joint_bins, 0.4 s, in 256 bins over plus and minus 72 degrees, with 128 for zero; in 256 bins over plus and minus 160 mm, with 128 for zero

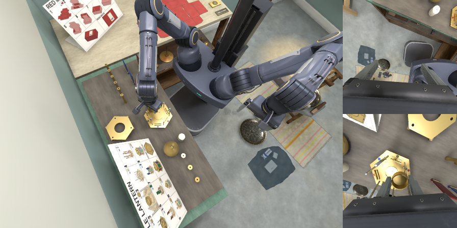R joints -12 42 19 85 -33 68 32, 491 -42 117, 0 0 -100, 21 -98 0, 43. L joints -26 -20 -21 103 -27 97 3, 266 341 305, 0 0 -100, 0 -100 0, 110. Torso joints 477. Base. Camera 662 223 908, -27 -20 -94, -70 71 5

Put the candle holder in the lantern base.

124 137 125 135 123 114 134 77 128 128 128 128 128 128 128 255 128 128 128 128
